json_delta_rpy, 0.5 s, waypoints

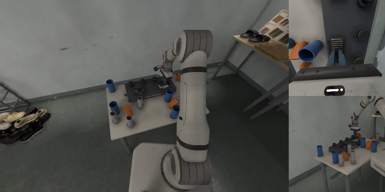R 655 33 117, -1 0 -100, 92 39 -1, 11. Base. Camera 0 155 753, 62 4 -79, 6 -100 0

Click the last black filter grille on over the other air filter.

{"arm": {"position": {"x": 2.0, "y": 0.1, "z": -16.0}, "rotation": {"roll": 0.0, "pitch": -0.4, "yaw": -3.3}, "grip": 0.00}, "base": {"forward": 0.1, "left": 0.0, "turn_left": 0.0}}
